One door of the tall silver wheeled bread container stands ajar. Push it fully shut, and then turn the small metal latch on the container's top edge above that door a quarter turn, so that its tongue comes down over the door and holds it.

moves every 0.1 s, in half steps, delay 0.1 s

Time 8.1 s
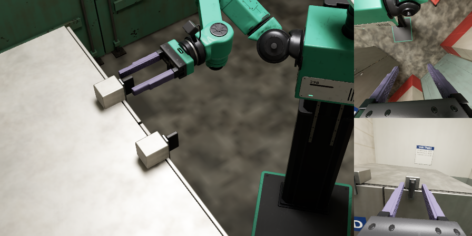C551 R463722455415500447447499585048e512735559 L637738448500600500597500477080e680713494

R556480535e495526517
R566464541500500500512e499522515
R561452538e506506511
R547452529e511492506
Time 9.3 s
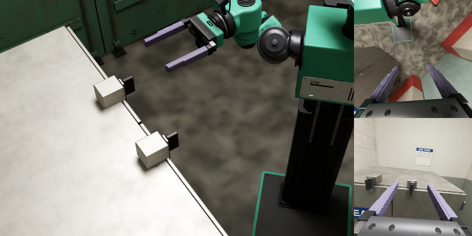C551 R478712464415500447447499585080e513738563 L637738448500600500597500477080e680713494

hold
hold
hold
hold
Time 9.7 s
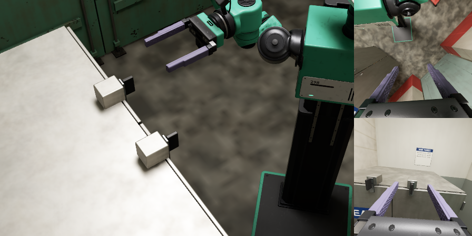C551 R478712464415500447447499585080e513738563 L637738448500600500597500477080e680713494

hold
hold
hold
hold
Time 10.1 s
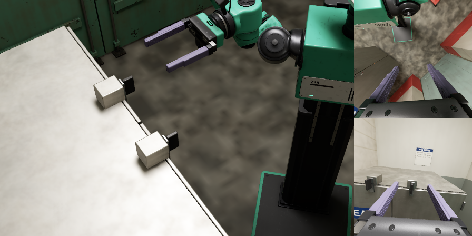C551 R478712464415500447447499585080e513738563 L637738448500600500597500477080e680713494

done
